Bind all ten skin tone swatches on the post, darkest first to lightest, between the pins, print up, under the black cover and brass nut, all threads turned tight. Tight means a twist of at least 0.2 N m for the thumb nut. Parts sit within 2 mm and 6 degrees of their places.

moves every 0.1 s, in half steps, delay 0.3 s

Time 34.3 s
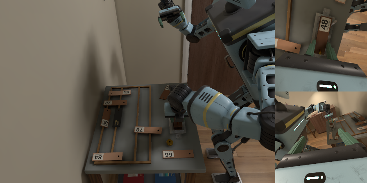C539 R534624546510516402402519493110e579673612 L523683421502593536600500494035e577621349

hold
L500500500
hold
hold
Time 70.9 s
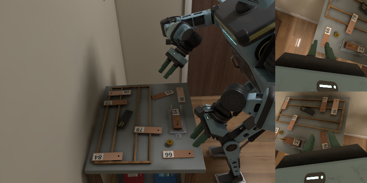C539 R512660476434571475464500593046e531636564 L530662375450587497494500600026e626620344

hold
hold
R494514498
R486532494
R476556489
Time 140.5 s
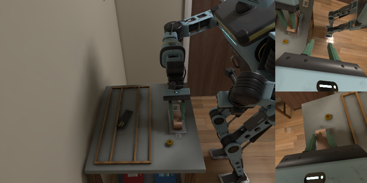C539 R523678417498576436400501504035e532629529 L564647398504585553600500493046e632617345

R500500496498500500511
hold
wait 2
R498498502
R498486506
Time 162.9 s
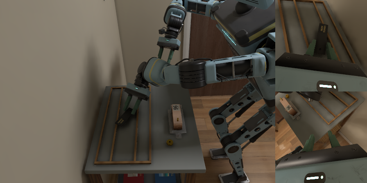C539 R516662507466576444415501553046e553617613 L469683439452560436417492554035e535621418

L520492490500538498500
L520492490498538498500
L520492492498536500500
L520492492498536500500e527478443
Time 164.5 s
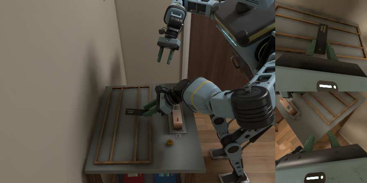C539 R516662507466576444415501553046e553617613 L488676432420558514514496599035e564613363

L528492491500538500500e553502471
L528492491498538500500e547490475
L528492491500538502500e536476483
L524494493500532502500e522468490
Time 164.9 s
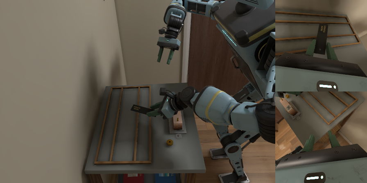C539 R516662507466576445415501553046e553617613 L494674430426557536542496591035e578618354

L516494494500522502500
L510496496500512500500
L508500498500510500500
L508498498498510500500e498472504
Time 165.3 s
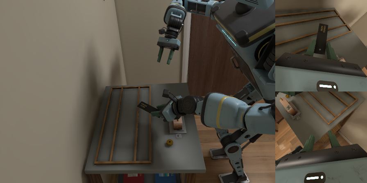C539 R516662507466576445415501553046e553617613 L499673429437556553563497578035e585614350

L506498496498510500500e498476504
L506498496498510500500e502486502
L508498496500510500500e504500500
L512498498500514500500
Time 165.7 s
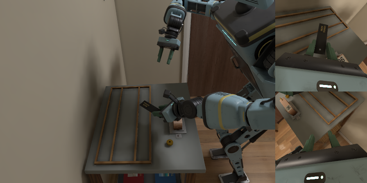C539 R516662507466576445415501553046e553617613 L501672428441556557568497573035e586608351

L516496498500518502500
L518498494502522502500
L520494494502526502500
L528492493500532500500
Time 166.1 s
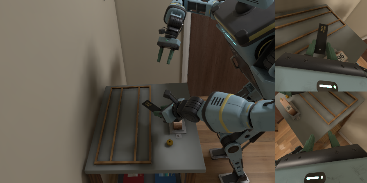C539 R516662507466576444415501553046e553617613 L503672427447557563575498566035e587608350

R500500500 L532490491500536502500
L532490489502538502500
L532492487502538502500
L532492487500538502500
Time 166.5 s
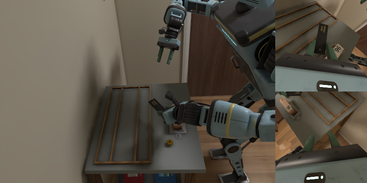C539 R516662507466576445415501553046e553617613 L508670425460556573587498549035e593617347

L532492487500538500500
L532492487502538500500
L530494489502536500500
L526498489500530500500
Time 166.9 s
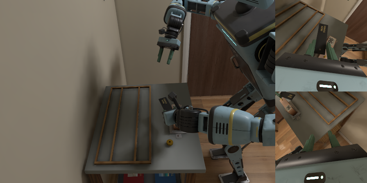C539 R516662507466576445415501553046e553617613 L515668423481555581597499523035e594619347

L520504492500522502500e486494504
L512510494500514500500
L506512498500508500500
L504510500500504500500
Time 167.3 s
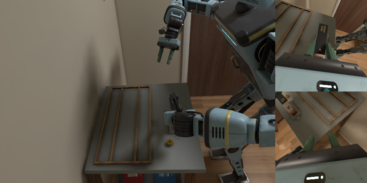C539 R516662507466576445415501553046e553617613 L521667420502554584600500498035e591619348

hold
hold
hold
hold
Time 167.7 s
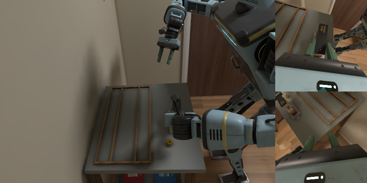C539 R516662507466576445415501553046e553617613 L523669420506554584600500493035e589619348

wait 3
L500502502500500502500
L500504504500502506500
L500506504500502506500
L500510502
L500512502
L500512500
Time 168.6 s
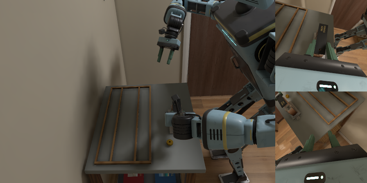C539 R516662507466576445415501553046e553617613 L523670420505554584600503492035e589619348

L500512498
L500512498
L500512498496500500500
L500510500484500500500
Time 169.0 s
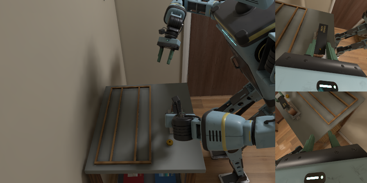C539 R516662507466576445415501553046e553617613 L523672421505554584600503492035e589620349

L500508500476500503500
L500508500484500502500
L500510500494500500500
L500500500500500500500
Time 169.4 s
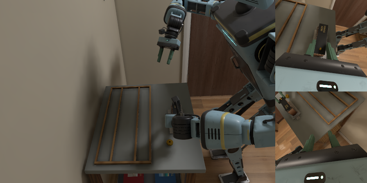C539 R516662507466576445415501553046e553617613 L523675421505560580600503492035e588620349

hold
hold
hold
hold
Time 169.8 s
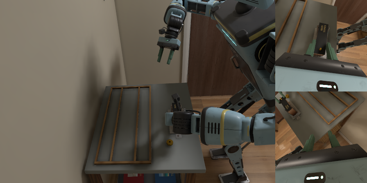C539 R516662507466576445415501553046e553617613 L523675421504563577600504492035e588619349

hold
L500500500498500500500
L502502500492500498500
L502502500488500500500
L500504500492500500500
L500506500
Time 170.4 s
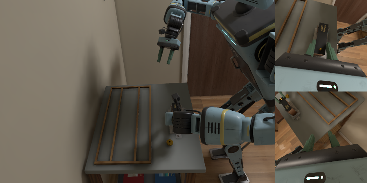C539 R516662507466576445415501553046e553617613 L523675421504564577600503492035e588619349

L502508500
L500500500
hold
hold
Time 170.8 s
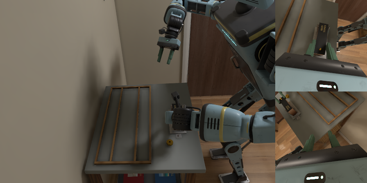C539 R516662507466576445415501553046e553617613 L523675421504568574600503493035e588618349

hold
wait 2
L500502500500500500511
hold
hold
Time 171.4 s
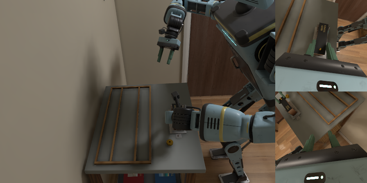C539 R516662507466576445415501553046e553617613 L523675421504568573600503492035e588618349

hold
L500498500
L500488498
L498474496500496500500
L494468488500486500500
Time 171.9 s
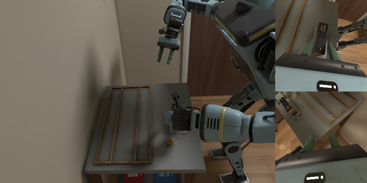C539 R516662507466576445415501553046e553617613 L523675421504568573600503492046e588618349

L487474476500474500500
L481484468502468500500
L481496464504466498500
L481506464502464498500
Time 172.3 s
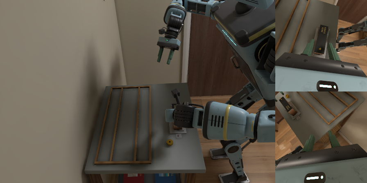C539 R516662507466576444415501553046e553617613 L522670419499568573600503499046e590617348

L481512464502464500500
L479518464502464500500
L481522462502464500500
L481524462502464500500
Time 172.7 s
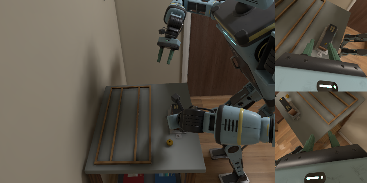C539 R516662507466576445415501553046e553617613 L518670411480567572597502525046e598618346

L481526462502466500500
L483526466502468500500
L487524472502474500500
L492518480502480500500
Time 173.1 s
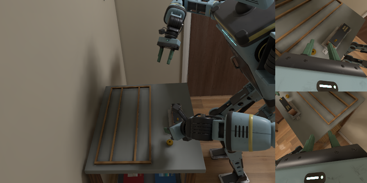C539 R516662507466576445415501553046e553617613 L513674403462566565587501550046e605619344

L494512486500486500500
L496506492
L498502498500498500500
hold
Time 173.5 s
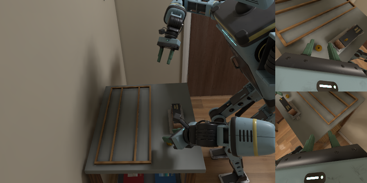C539 R516662507466576445415501553046e553617613 L511679398451565558576500565046e608620344

hold
hold
L500510500500500500494
L500520500
L502528502
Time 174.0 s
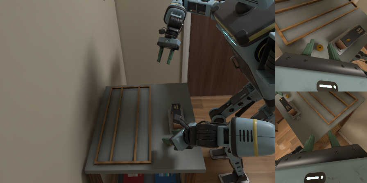C539 R516662507466576445415501553046e553617613 L510679397450565557575500566046e608621344

L502530502
L500526500
L500518500
L500510502
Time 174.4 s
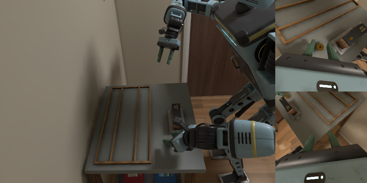C539 R516662507466576445415501553046e553617613 L510683398450565557575500566040e607621344

hold
L500500500
hold
hold
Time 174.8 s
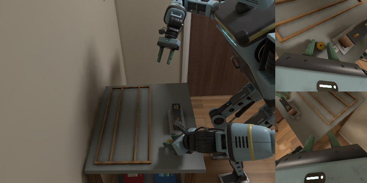C539 R516662507466576445415501553046e553617613 L511687398450565557575500566040e605622344

L500500500500500500460
hold
hold
hold
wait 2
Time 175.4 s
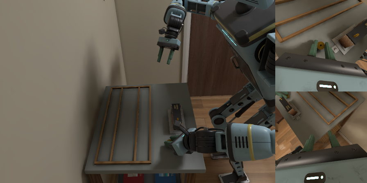C539 R516662507466576445415501553046e553617613 L511687398450565557575500566024e605622344

L500492502
L502478504
L504458514500502502500
L509440530500504502500
L513430546500506500500
L517434560500508498500
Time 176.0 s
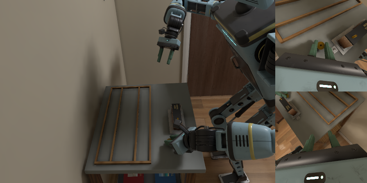C539 R516662507466576445415501553046e553617613 L511685398450565557575500566024e606621344

L517450564500508500500
L517470562500508500500e486488500
L515486552500508500500
L511494538
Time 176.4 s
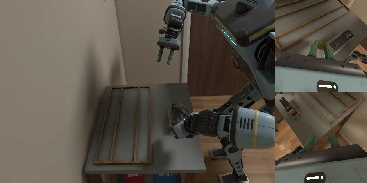C539 R516662507466576445415501553046e553617613 L514672407452565559577500563024e608620344

L506502520502502500500
L502502508
hold
hold
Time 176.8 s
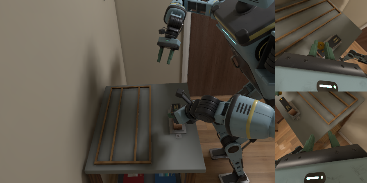C539 R516662507466576445415501553046e553617613 L517668418455565561580500559024e606618344

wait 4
L502502498
L506502498
L510504496
L510504496
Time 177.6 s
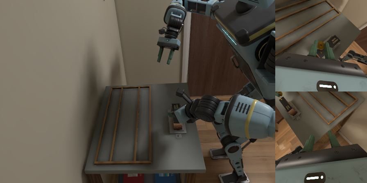C539 R516662507466576445415501553046e553617613 L517668419455565562581500559024e605618344

L510504496
L510502496
L512504496
L512504496
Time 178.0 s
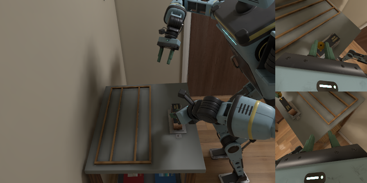C539 R516662507466576445415501553046e553617613 L519669418455564562581500559024e607619344

L508506496
L502508498
L500510500
L500510500
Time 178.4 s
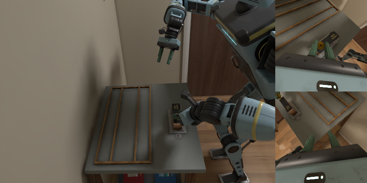C539 R516662507466576445415501553046e553617613 L521670417455564562581500559024e610619344

L500512500
L500512500
L500500500
hold
